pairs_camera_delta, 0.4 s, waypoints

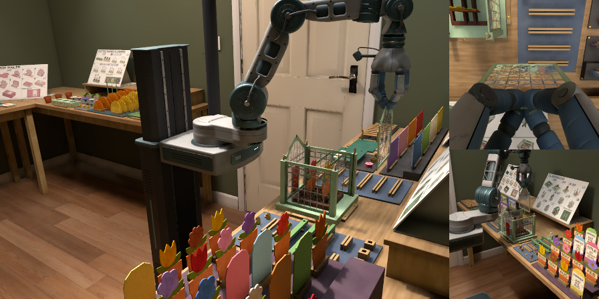R 476 -136 1108, 5 94 32, 99 -9 13, 2, tips 0 -10 157, 10 0 156, 0 11 157, -11 0 156. Base. Camera 552, -4 -95 -32

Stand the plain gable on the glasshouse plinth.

position x=-138 y=-11 z=-91 rotation rx=+0.1 ry=+0.3 rz=+0.5 grip=-2 thumb thumb_x=+0 thumb_y=+26 thumb_z=-18 index index_x=-35 index_y=+0 index_z=-28 middle middle_x=+0 middle_y=-37 middle_z=-29 ring ring_x=+36 ring_y=+0 ring_z=-28
